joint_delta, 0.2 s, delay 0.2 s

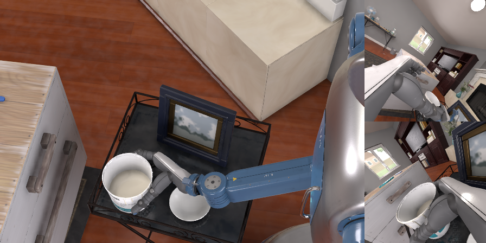R joints -15 1 -13 90 -82 -28 164, 651 -180 542, 85 37 -38, 41 -91 1, 136, tips 20 -20 173, 30 155 174, 6 145 178, -18 147 172, -39 143 148. L joints -19 47 -24 115 -3 19 105, 492 134 766, 15 -97 -17, -96 -10 -26, 136, tips 21 15 175, 30 -148 177, 6 -149 178, -18 -150 173, -40 -147 146. Torso joints 320. Camera 315 590 2186, 11 -52 -85, -99 -16 -3

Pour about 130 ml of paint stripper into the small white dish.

R500500501501506501494492t502518504i500491503m500494501r500498500l499500500
